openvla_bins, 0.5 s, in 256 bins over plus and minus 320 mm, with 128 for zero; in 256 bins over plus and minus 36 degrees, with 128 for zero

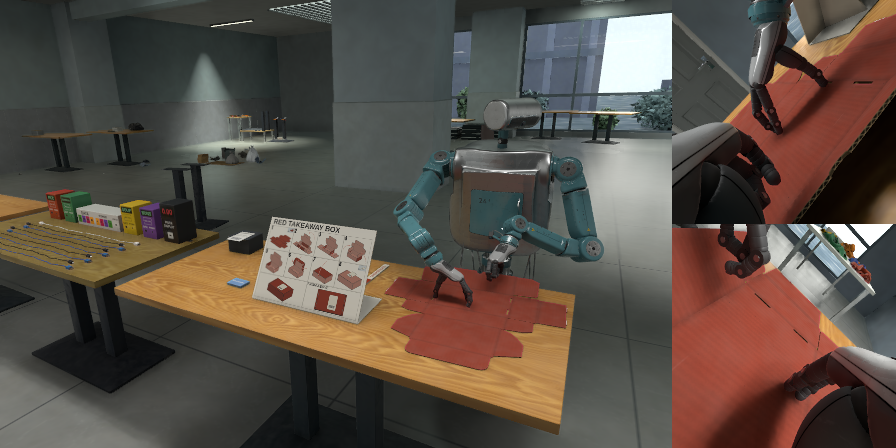R 393 253 1488, 4 96 27, 84 11 -54, 96, tips 16 -9 123, 21 106 124, 3 108 125. L 563 204 1568, -8 98 17, 65 -8 76, 26, tips 16 -18 106, 16 -75 108, 6 -43 74. Base. Camera 1451, -3 -96 -29

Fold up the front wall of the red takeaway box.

128 128 128 128 128 128 229 128 128 128 128 128 128 129 128 128 118 125 108 148 128 111 68 128 128 129 128 128 128 128 128 128 128 128 128
